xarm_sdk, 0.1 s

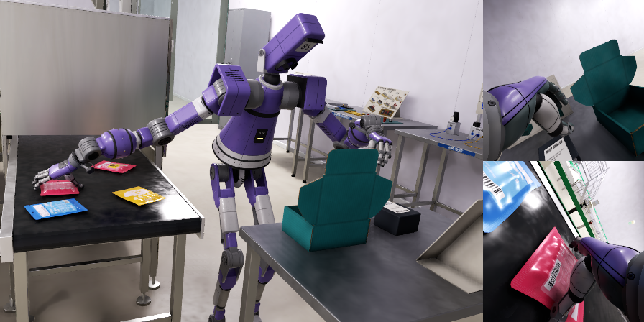R -76 -806 0, -43 -1 -91, -3 -100 2, 96, tips 15 -36 106, 21 130 107, 4 131 109, -13 131 104. L 496 245 234, 38 -32 -87, -89 14 -44, 39, tips 15 -20 124, 24 -74 125, 6 -74 125, -10 -40 66. Base. Camera 1661 -908 612, -86 44 -26, 43 90 9
right.set_servo_cartesian([-76.5, -806.0, -0.5, 178.6, 25.1, -2.1])
right.set_gripper_position(850)
right.move_thumb(15.0, -36.1, 106.2)
right.move_index(21.1, 129.5, 106.9)
right.move_middle(3.9, 130.5, 108.5)
right.move_ring(-12.7, 130.6, 104.5)
left.set_servo_cartesian([496.5, 244.5, 233.7, -153.2, -13.6, -105.4])
left.set_gripper_position(347)
left.move_thumb(15.0, -19.8, 124.3)
left.move_index(23.6, -74.2, 125.5)
left.move_middle(5.8, -73.8, 125.3)
left.move_ring(-9.8, -40.4, 66.3)
base.move(0.0, 0.0, 0.0)

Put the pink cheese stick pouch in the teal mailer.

right.set_servo_cartesian([-75.5, -806.1, 0.5, 178.6, 25.1, -2.1])
right.move_thumb(15.0, -28.1, 113.2)
right.move_index(21.1, 121.5, 113.9)
right.move_middle(3.8, 121.6, 115.5)
right.move_ring(-12.7, 122.6, 111.5)
left.set_servo_cartesian([496.5, 244.4, 233.6, -153.2, -13.6, -105.4])
left.move_thumb(15.2, -19.5, 124.4)
left.move_index(23.6, -74.3, 125.5)
left.move_middle(5.8, -74.0, 125.3)
base.move(0.1, 0.1, 0.0)
